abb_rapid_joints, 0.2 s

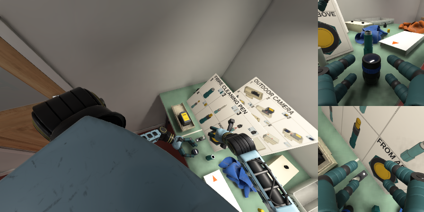R joints 23 37 -56 112 20 -70 131, 462 -102 148, 47 16 -87, 33 -94 0, 42, tips 19 -29 131, 19 29 131, -19 29 131, -19 -29 131. L joints -11 0 -14 66 95 -60 -35, 320 -51 43, 22 -96 -18, -97 -22 0, 51, tips 19 34 131, 19 -34 131, -19 -34 131, -19 34 131. Torso joints 915. Base. Head 39 59. Camera 106 42 750, 40 33 -85, 63 -78 0
T_ROB_R: MoveAbsJ [23.0,37.2,-55.8,112.2,20.4,-69.8,130.7], vmax, fine, tool0;
T_ROB_R: g_MoveTo 42.4;
T_ROB_R: Set_thumb [18.7,-29.2,131.1];
T_ROB_R: Set_index [18.6,29.4,131.1];
T_ROB_R: Set_middle [-18.6,29.0,131.2];
T_ROB_R: Set_ring [-18.6,-29.3,131.0];
T_ROB_L: MoveAbsJ [-10.8,-0.3,-14.4,65.6,94.6,-60.2,-34.6], vmax, fine, tool0;
T_ROB_L: g_MoveTo 51.1;
T_ROB_L: Set_thumb [18.6,33.7,130.9];
T_ROB_L: Set_index [18.6,-33.6,131.1];
T_ROB_L: Set_middle [-18.6,-33.6,131.1];
T_ROB_L: Set_ring [-18.6,33.6,131.1];
Set_torso [915.1];
Set_base [0.0,0.0,0.0];
Set_head [39.0,58.6];

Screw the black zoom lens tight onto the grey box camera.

T_ROB_R: MoveAbsJ [22.9,37.2,-55.8,112.2,20.4,-69.8,130.7], vmax, fine, tool0;
T_ROB_R: g_MoveTo 42.0;
T_ROB_R: Set_index [18.6,29.1,131.1];
T_ROB_R: Set_middle [-18.6,28.9,131.3];
T_ROB_R: Set_ring [-18.6,-29.2,131.1];
T_ROB_L: MoveAbsJ [-8.3,-2.3,-14.5,60.3,94.6,-59.4,-37.2], vmax, fine, tool0;
T_ROB_L: g_MoveTo 51.5;
T_ROB_L: Set_thumb [18.6,33.9,130.9];
T_ROB_L: Set_index [18.6,-33.9,131.2];
T_ROB_L: Set_middle [-18.6,-33.9,131.2];
T_ROB_L: Set_ring [-18.6,34.0,131.2];
